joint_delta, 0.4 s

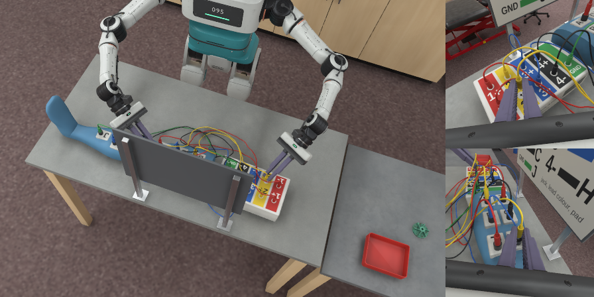R joints 81 28 -76 52 -59 51 -55, 715 -75 149, 39 75 -53, 89 -46 0, 11. L joints 68 60 -64 72 -75 47 -35, 681 360 119, 66 -44 -61, -55 -83 0, 11. Torso joints 315. Base. Camera 1360 262 1449, -48 -6 -87, -26 96 8

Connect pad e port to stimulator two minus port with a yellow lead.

R490497502494501497490489 L446517519509543454446489 B500500500
